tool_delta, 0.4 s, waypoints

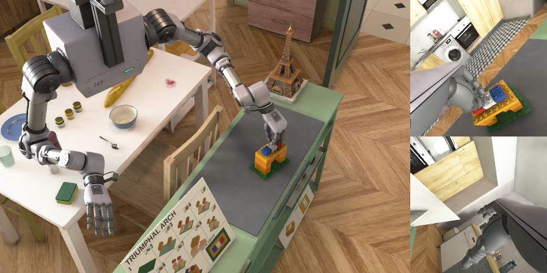R -357 1253 802, -4 71 -70, 47 -61 -64, 96, tips 15 -12 123, 26 105 124, 5 106 125, -16 106 122, -40 102 103. L 243 1406 1308, 0 100 0, -67 0 74, 5, tips 15 -33 125, 21 -52 126, 5 -54 126, -11 -40 66, -27 -38 59. Base. Camera 2356, -2 72 69, 100 3 0

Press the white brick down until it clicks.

R500500500500500500500 L500501510499500500495t500491500i500501499m500503500r500500500l500500500 B500500500
